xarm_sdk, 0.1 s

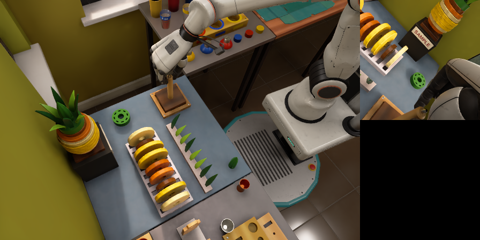R 559 -256 180, -4 -15 -99, 98 17 -6, 6, tips 21 47 176, 22 85 178, 9 64 89, -15 61 80, -31 60 72. Base. Camera 793 313 982, -22 -43 -88, -92 39 4
arm.set_servo_cartesian([559.2, -256.1, 179.6, -176.4, 8.0, 100.2])
arm.set_gripper_position(37)
arm.move_thumb(21.1, 47.4, 176.4)
arm.move_index(22.1, 85.1, 178.3)
arm.move_middle(9.5, 64.2, 89.2)
arm.move_ring(-14.6, 60.7, 79.8)
arm.move_little(-31.2, 59.7, 72.4)
base.move(0.0, 0.0, 0.0)

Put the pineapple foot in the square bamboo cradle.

arm.set_servo_cartesian([562.3, -251.8, 179.9, -176.3, 8.1, 100.2])
arm.set_gripper_position(0)
arm.move_thumb(23.4, 71.0, 168.6)
arm.move_index(26.2, 60.1, 169.2)
arm.move_middle(9.4, 64.3, 89.3)
arm.move_ring(-14.9, 60.3, 80.2)
arm.move_little(-30.4, 59.1, 72.8)
